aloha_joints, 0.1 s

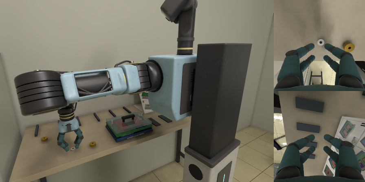R joints 84 60 -89 131 -95 89 -112, 358 -181 923, 0 0 -100, 100 5 0, 22, tips 18 -19 131, 19 19 131, -19 19 131, -19 -19 131. L joints 72 100 -94 122 -99 70 -74, 322 425 842, 0 0 -100, -13 -99 0, 24, tips 19 20 131, 19 -20 131, -19 -20 131, -19 20 131. Torso joints 678. Base. Camera -348 529 1267, 78 -56 -27, -59 -81 -1
[1.265, 1.754, -1.649, 2.130, -1.730, 1.220, -1.298, 0.22, 0.019, 0.020, 0.131, 0.019, -0.020, 0.131, -0.019, -0.020, 0.131, -0.019, 0.020, 0.131, 1.469, 1.051, -1.549, 2.290, -1.655, 1.554, -1.950, 0.20, 0.018, -0.019, 0.131, 0.019, 0.019, 0.131, -0.019, 0.019, 0.131, -0.019, -0.019, 0.131, 0.678, 0.000, 0.000, 0.000]

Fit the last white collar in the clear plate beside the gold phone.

[1.235, 1.723, -1.676, 2.118, -1.763, 1.172, -1.270, 0.22, 0.019, 0.020, 0.131, 0.019, -0.020, 0.131, -0.019, -0.020, 0.131, -0.019, 0.020, 0.131, 1.469, 1.050, -1.549, 2.289, -1.655, 1.554, -1.950, 0.20, 0.018, -0.019, 0.132, 0.019, 0.019, 0.132, -0.019, 0.019, 0.131, -0.019, -0.019, 0.132, 0.678, 0.000, 0.000, 0.000]
